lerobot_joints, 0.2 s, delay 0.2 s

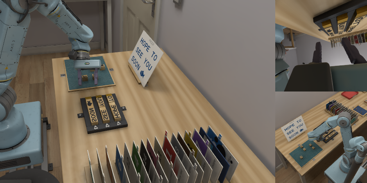R joints 14 19 46 127 -72 98 -50, 370 25 76, -13 -68 -72, 98 -21 2, 50. Torso joints 373. Camera 302 -829 632, 27 77 -58, 95 -30 5
{"j1.pos": 14.0, "j2.pos": 18.6, "j3.pos": 46.4, "j4.pos": 126.7, "j5.pos": -72.4, "j6.pos": 97.7, "j7.pos": -50.0, "grip.pos": 70, "t1.pos": 372.7}

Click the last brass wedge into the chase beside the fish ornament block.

{"j1.pos": 30.5, "j2.pos": 3.4, "j3.pos": 50.5, "j4.pos": 122.5, "j5.pos": -35.1, "j6.pos": 79.4, "j7.pos": -52.3, "grip.pos": 70, "t1.pos": 372.9}
